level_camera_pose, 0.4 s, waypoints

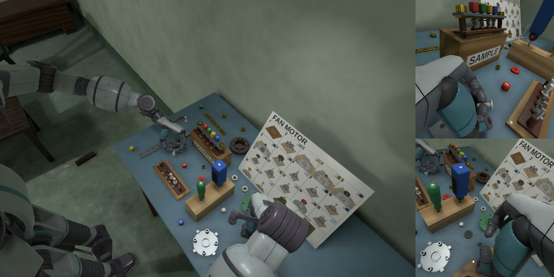R 101 799 298, -29 95 -10, 31 20 93, 8, tips 24 38 133, 26 78 136, 9 54 92. L -168 993 701, 2 70 -71, -100 0 -3, 0, tips 24 -45 133, 27 -68 135, 8 -55 87. Base. Camera 999, -1 79 62, 100 2 0
R525700325471595490531520593008t500500500i500500500m500500500 L458748425502570429400500497000t500500500i500500500m500500500 B500500500

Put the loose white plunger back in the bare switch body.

Rt500499500m500500499 L457735426501584446400499496000t500498499i500502499
